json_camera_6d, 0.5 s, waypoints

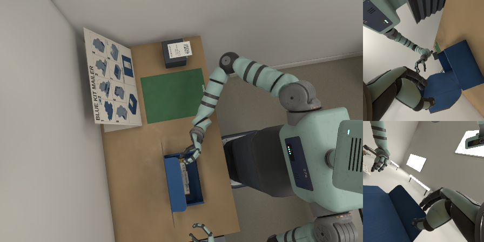R 10 156 977, -75 64 -18, 45 30 -84, 30, tips 13 18 105, 17 61 106, 4 61 106. L 51 453 981, -85 -38 36, -38 92 9, 30, tips 13 -18 104, 18 -61 105, 3 -60 105. Base. Camera 1209, 2 -16 -99
{"right": {"position": [0.010, 0.156, 0.977], "rotation": [0.482, 0.711, 0.512, 0.455, 0.296, -0.840], "gripper": 0.030, "thumb": [0.013, 0.018, 0.105], "index": [0.017, 0.061, 0.106], "middle": [0.004, 0.061, 0.106]}, "left": {"position": [0.051, 0.453, 0.981], "rotation": [0.362, 0.060, 0.930, -0.376, 0.922, 0.087], "gripper": 0.030, "thumb": [0.013, -0.018, 0.104], "index": [0.018, -0.061, 0.105], "middle": [0.003, -0.060, 0.105]}, "base": [0.000, 0.000, 0.000]}

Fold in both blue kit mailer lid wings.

{"right": {"position": [-0.006, 0.117, 0.997], "rotation": [0.340, 0.521, 0.783, 0.675, 0.445, -0.589], "gripper": 0.030, "thumb": [0.013, 0.018, 0.105], "index": [0.018, 0.062, 0.106], "middle": [0.003, 0.060, 0.105]}, "left": {"position": [0.027, 0.450, 0.972], "rotation": [0.096, 0.150, 0.984, -0.585, 0.808, -0.066], "gripper": 0.030, "thumb": [0.013, -0.018, 0.104], "index": [0.018, -0.061, 0.105], "middle": [0.003, -0.060, 0.105]}, "base": [0.000, 0.000, 0.000]}
